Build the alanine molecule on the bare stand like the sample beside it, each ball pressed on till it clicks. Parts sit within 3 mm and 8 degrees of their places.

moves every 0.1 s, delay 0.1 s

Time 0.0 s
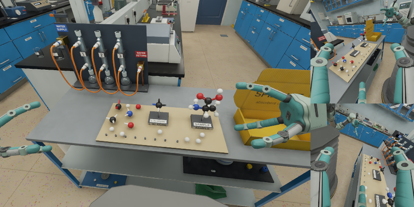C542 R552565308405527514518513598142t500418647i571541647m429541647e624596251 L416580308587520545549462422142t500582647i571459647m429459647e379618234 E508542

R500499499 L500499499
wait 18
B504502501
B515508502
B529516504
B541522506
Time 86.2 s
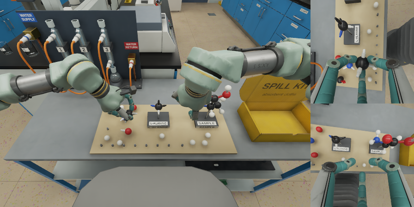C548 R526593331511591541591507459038t500473646i523514647m477514647e589540313 L469610335539591512547491412029t500522646i519489646m481488645e381561300 E500548

hold
hold
hold
hold
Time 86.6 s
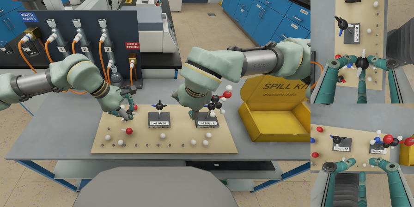C548 R526593331511591541591507459038t500473646i523514647m477514647e589540313 L469610335539591512547491412029t500522646i519489646m481488645e381561300 E500548

R492502498499499502500 L493498500500500498500
R483507497497499504500 L484497503500500496500
R468515497493498508500 L470497507500499492500
R455521496491497510500 L458496510501499488500
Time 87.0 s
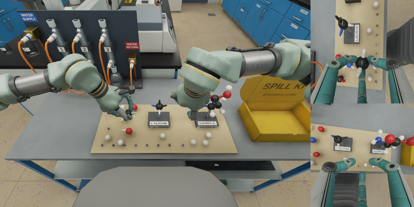C548 R524594331509591540591509460038t500473646i523514647m477514647e588541314 L467609335541591512547490412029t500522646i519489646m481488645e380561299 E500548

R444527496490496512500 L449496512501499485500
R438529495491496511500 L444495513501500484500
R436531495492497510500 L442494513500500484500
R436531496493497509500e454533509 L442494514500500484500
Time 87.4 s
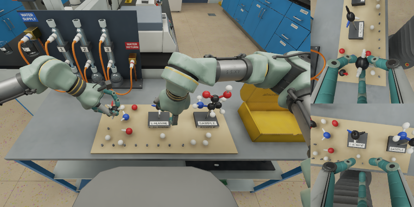C548 R507602330497595530591515462038t500473646i523514647m477514647e578552318 L453608339554583512546483413029t500522646i519489646m481488645e368563285 E500548

R436531497494498509500e453531506 L445494513500499484500
R437531497495498508500e452531503 L449495513501499485500
R436531497495498508500e451532500 L459496509501500488500
R436532497495498507500e450524499 L470496507501500491500
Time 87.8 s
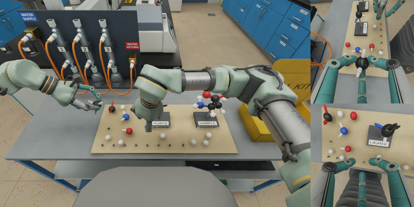C548 R485613329487597522590521463038t500473646i523514647m477514647e562563321 L434607344568572513543475413029t500522646i519489646m481488645e361564274 E500548

R436532497495498507500e449523496 L484497503
R437531498496498506500e448525492
R439530497496498506500
R443527498497498505500
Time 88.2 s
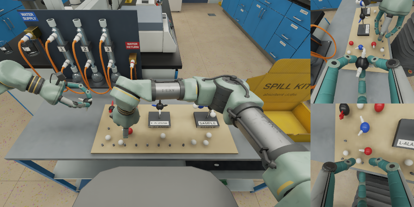C548 R463624329479597515590525463038t500473646i523514647m477514647e545571320 L426606346574566513540472413029t500522646i519489646m481488645e361564272 E500548

R454522498498499505500
R467515498499499504500
R482508498
hold
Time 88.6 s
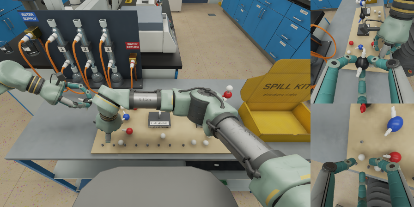C548 R446633328474596512589528464038t500473646i523514647m477514647e531578316 L426606346574566513540472413029t500522646i519489646m481488645e361564272 E500548

hold
R501499499500500500500
hold
hold
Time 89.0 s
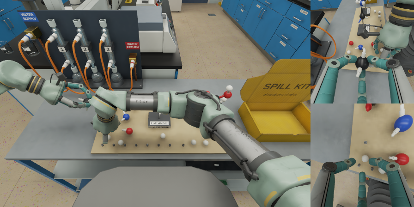C548 R443634328473596511589529464038t500473646i523514647m477514647e529579315 L426606346574566513540472413029t500522646i519489646m481488645e361564272 E500548

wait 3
R502498500
hold
R502498499 Lt501493497i490504496m510506496
hold
hold
